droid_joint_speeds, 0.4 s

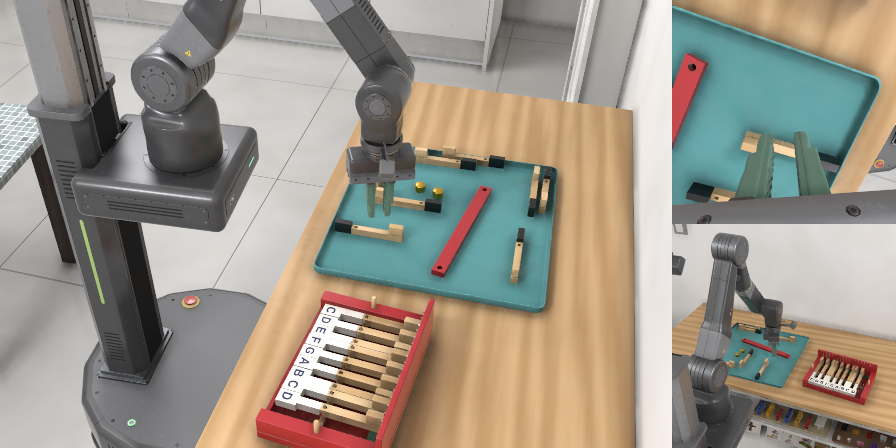R joints 7 38 104 0 38 64, 460 -114 113, 0 0 -100, -94 -34 0, 17. Torso joints 483. Base. Camera 610 -1197 965, -16 76 -63, 98 20 -1

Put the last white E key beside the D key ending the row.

[-0.58, 0.07, 0.23, -0.01, -0.31, 1.18, 0.85, 0.000, 0.000, 0.000, 0.000]
